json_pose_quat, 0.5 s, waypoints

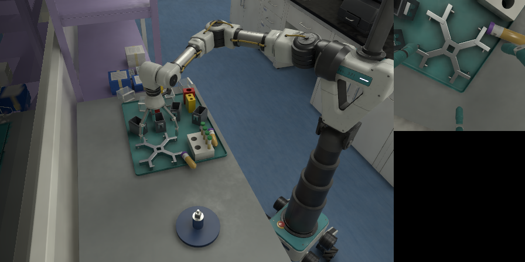R 487 -558 169, 0 0 -100, 41 91 0, 159, tips 0 -86 200, 74 43 200, -74 43 200. Base. Camera 1022 299 1054, -50 -56 -66, -75 66 1
{"arm": {"position": [0.487, -0.558, 0.169], "rotation": [0.001, -0.210, -0.978, -0.001], "gripper": 0.159, "thumb": [0.000, -0.086, 0.200], "index": [0.074, 0.043, 0.200], "middle": [-0.074, 0.043, 0.200]}, "base": [0.000, 0.000, 0.000]}

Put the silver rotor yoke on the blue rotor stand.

{"arm": {"position": [0.484, -0.560, 0.021], "rotation": [0.000, -0.214, -0.977, 0.001], "gripper": 0.160, "thumb": [0.000, -0.087, 0.200]}}
